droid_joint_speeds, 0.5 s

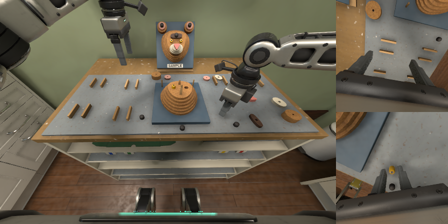R joints 110 53 -112 116 98 -79 14, 391 -212 34, -1 0 -100, 72 -70 -1, 27. L joints 99 21 -79 58 90 -107 -52, 560 160 160, 0 0 -100, -100 0 0, 90. Torso joints 342. Base. Head 0 50. Camera 117 0 351, 64 0 -77, 0 -100 0

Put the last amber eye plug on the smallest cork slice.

[0.02, 0.00, 0.02, 0.00, 0.03, -0.03, 0.00, 1.00, 0.00, 0.00, 0.00, 0.00, 0.00, 0.00, 0.00, 0.19, 0.000, 0.000, 0.000, 0.000, 0.00, 0.00]
